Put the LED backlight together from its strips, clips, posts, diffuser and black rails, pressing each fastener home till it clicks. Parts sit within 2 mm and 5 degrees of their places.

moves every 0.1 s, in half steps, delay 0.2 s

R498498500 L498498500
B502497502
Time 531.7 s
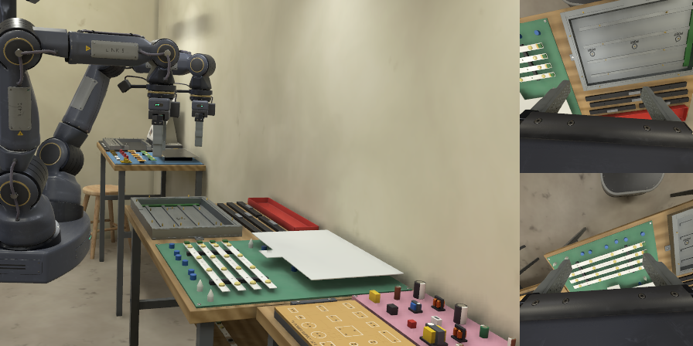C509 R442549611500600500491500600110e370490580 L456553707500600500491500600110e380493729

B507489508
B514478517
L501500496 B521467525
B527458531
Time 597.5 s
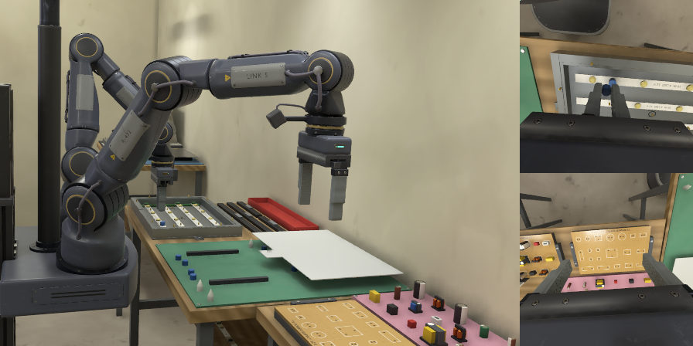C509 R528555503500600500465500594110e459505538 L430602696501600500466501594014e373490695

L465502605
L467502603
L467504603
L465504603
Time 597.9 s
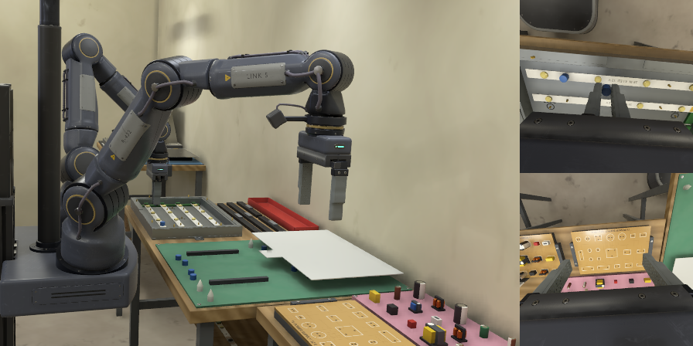C509 R528555503500600500465500594110e459505538 L423602718501600500466500594014e371490694

L468502593
L470502583
L477502560
L487500538
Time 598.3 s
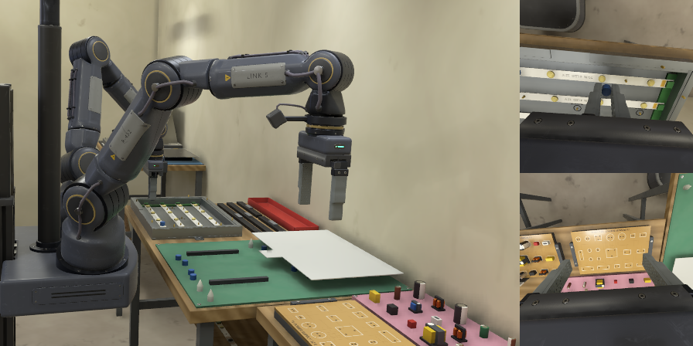C509 R528555503500600500465500594110e459505538 L416603739500600500466500594014e375491698

L494500517
hold
hold
hold
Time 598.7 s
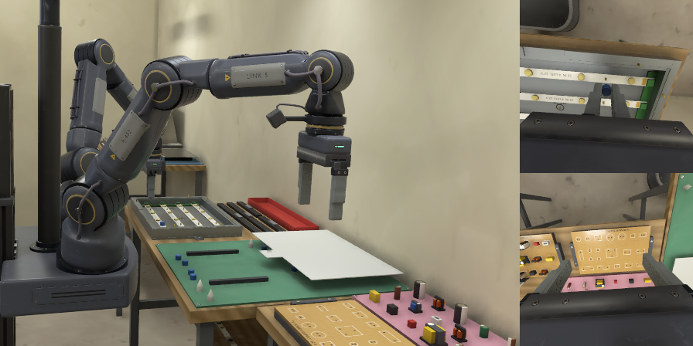C509 R528555503500600500465500594110e459505538 L414604746500600500466500594014e378492701

hold
hold
L500498498
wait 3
L498508500
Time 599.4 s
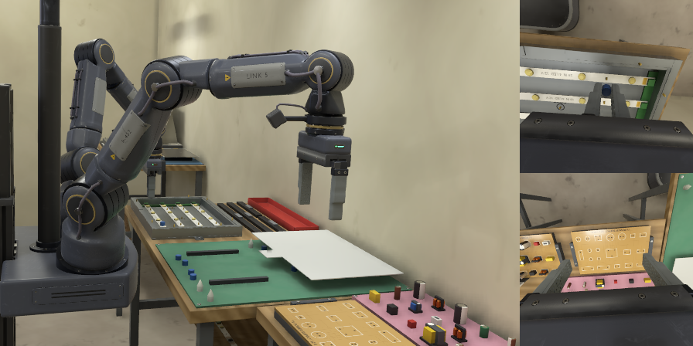C509 R528555503500600500465500594110e459505538 L414604746500600500466500594014e378492701

L498520500
L498530501
L498534501
L498530500
L498522500
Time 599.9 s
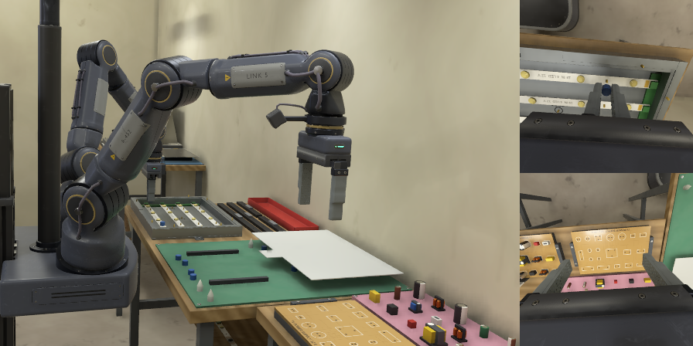C509 R528555503500600500465500594110e459505538 L414607746500600500466500594014e380493703

L498516500
L498512500
L498508500
hold
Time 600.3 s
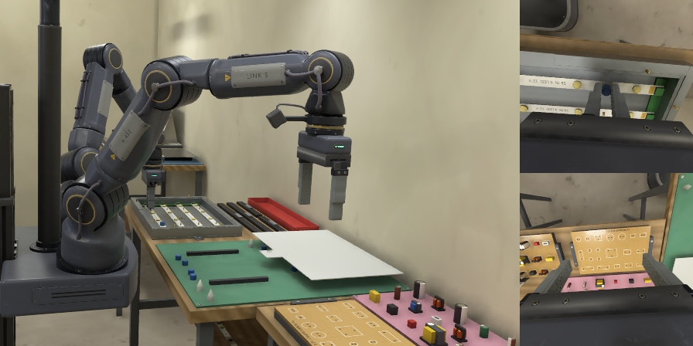C509 R528555503500600500465500594110e459505538 L414612746500600500466500594014e383494706

hold
L498502500500500502510
L498502500500500502507
hold
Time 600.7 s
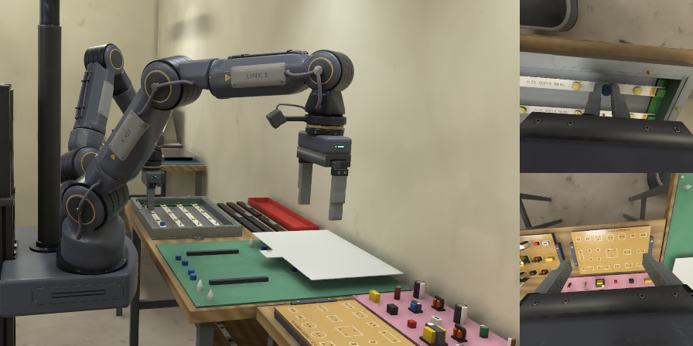C509 R528555503500600500465500594110e459505538 L414614746500600501466500594014e383495706

hold
hold
hold
L498492500
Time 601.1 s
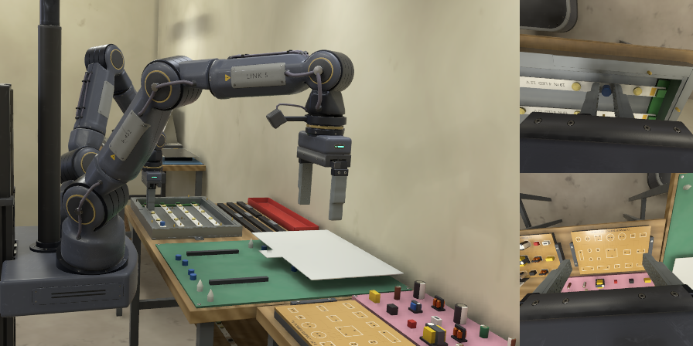C509 R528555503500600500465500594110e459505538 L414614746499600500466499594021e384495706

L500480500
L500478502
L500486502
L500494500
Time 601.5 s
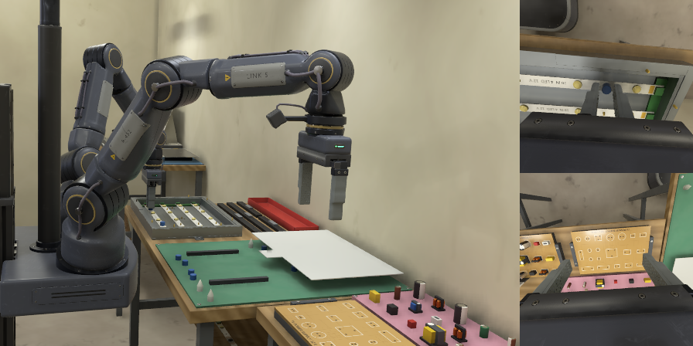C509 R528555503500600500465500594110e459505538 L414611746499600500466499594021e383494705

hold
hold
L498500500500500498479
hold
hold
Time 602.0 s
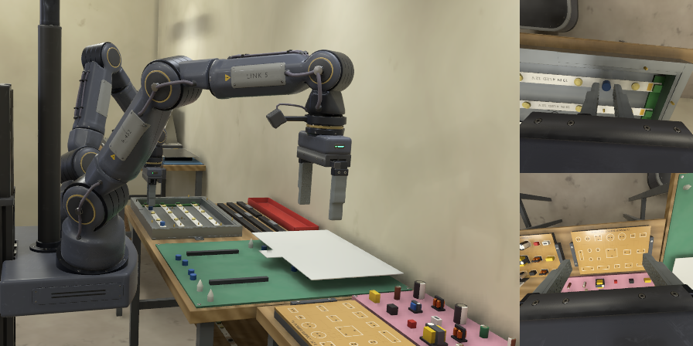C509 R528555503500600500465500594110e459505538 L414610746499600500466499594021e382494704

hold
hold
hold
hold
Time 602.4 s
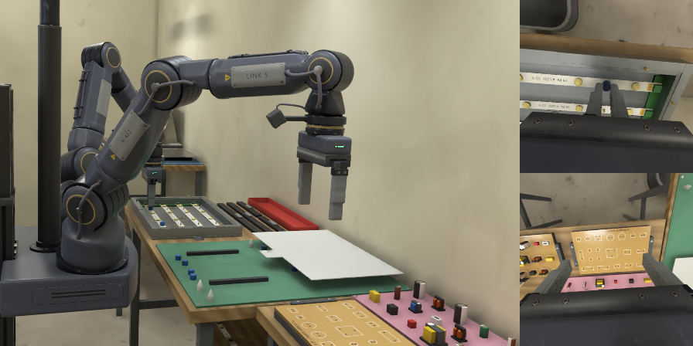C509 R528555503500600500465500594110e459505538 L414610746500600501466500594004e382494704

L498504500
L498510500
hold
hold
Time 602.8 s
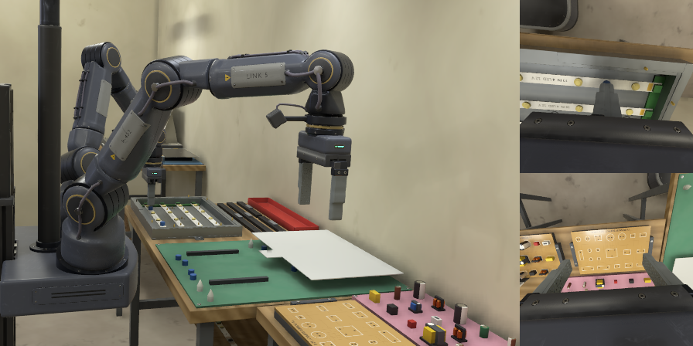C509 R528555503500600500465500594110e459505538 L414611746500600501466499594000e382494705

hold
L498506501
L498510501
L498516500
L498520500
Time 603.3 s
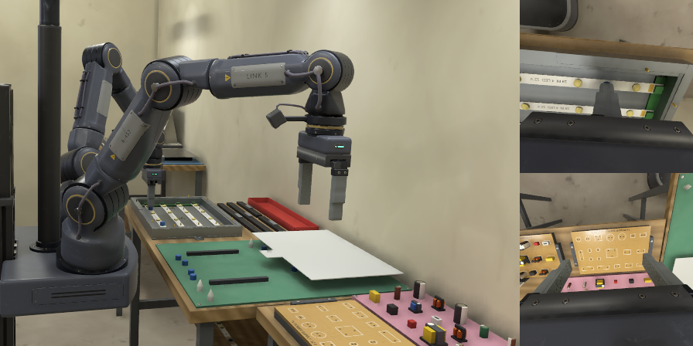C509 R528555503500600500465500594110e459505538 L414611746500600501466500594000e382494705

L498524500
L498526500
L498526500
hold
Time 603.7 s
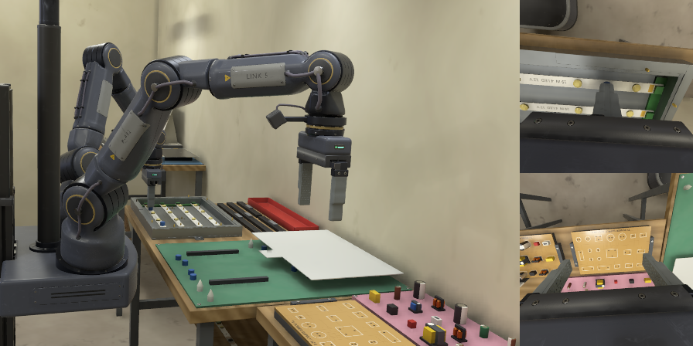C509 R528556503500600500465500594110e459505538 L414612746500600501466499594000e383494705

hold
L498506500
L499482498
L504448482
L509424461500500500528
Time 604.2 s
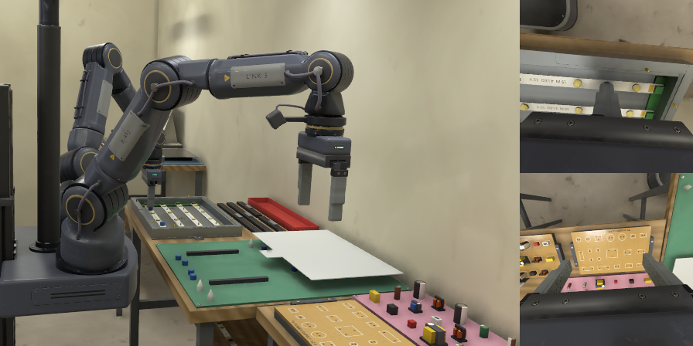C509 R528556503500600500465500594110e458505539 L414612746500600501466499594000e383494705

L519446430
L528478406
L533498397
L531502396
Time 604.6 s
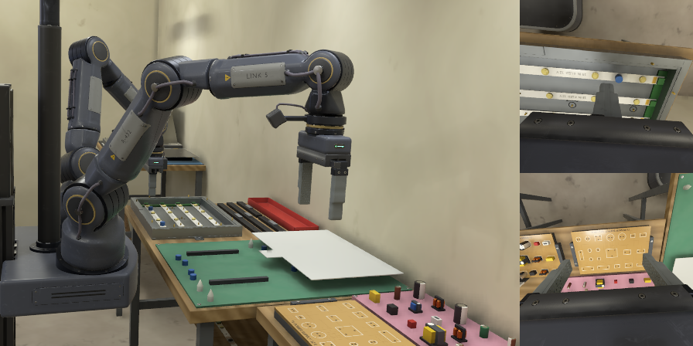C509 R528555503500600500465500594110e459505539 L417600738500600501466499594000e374491697

L532502392
L531502394
L533504397
L533504395
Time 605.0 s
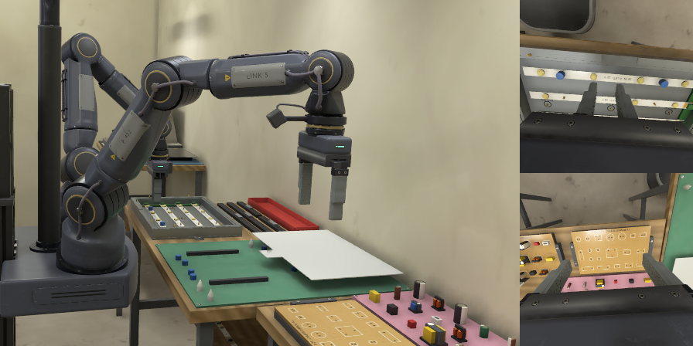C509 R528555503500600500465500594110e459505538 L424600715500600501466499594028e369490693

L534504393
L534504391
L534504393
L533502395
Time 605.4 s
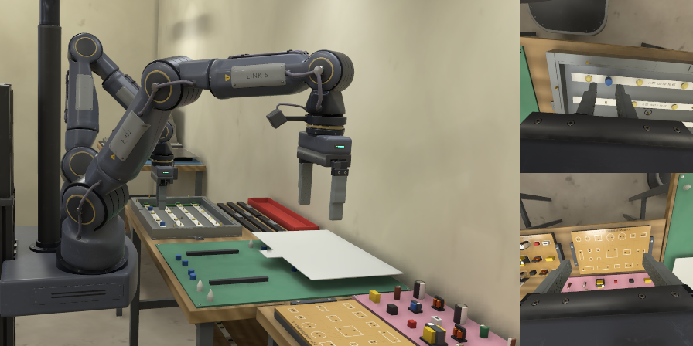C509 R528555503500600500465500594110e459505539 L432601692500600501466499594028e374490695

L534502393
L534502393
L534504391e585508479
L534504391
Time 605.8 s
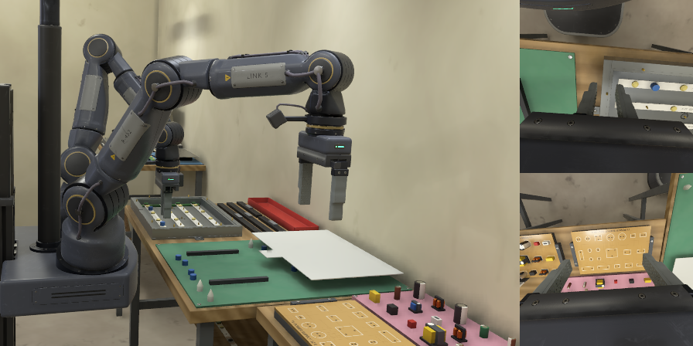C509 R528555503500600500465500594110e459505539 L439602669500600501466499594028e387490694

L536502393
L534502393
L533504395
L532506399
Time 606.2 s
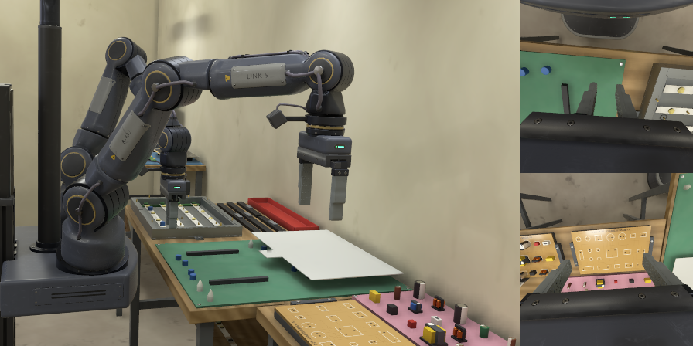C509 R528555503500600500465500594110e459505539 L447602646500600501466499594028e406492687

L525522420
L515538446
L508542473
L502532492
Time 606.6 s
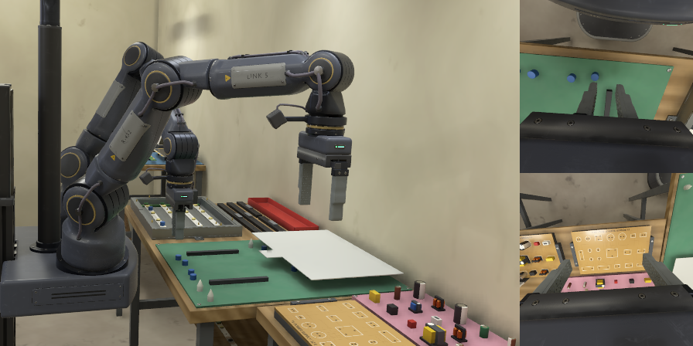C509 R528556503500600500465500594110e458505539 L453605624500600501466499594028e420495674

L498518500
hold
hold
hold
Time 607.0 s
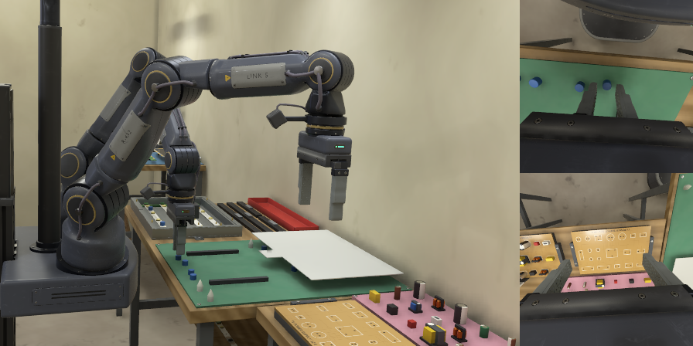C509 R528555503500600500465500594110e458505539 L454612621500600501466499594028e425498668

hold
hold
L497498503
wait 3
L498508501
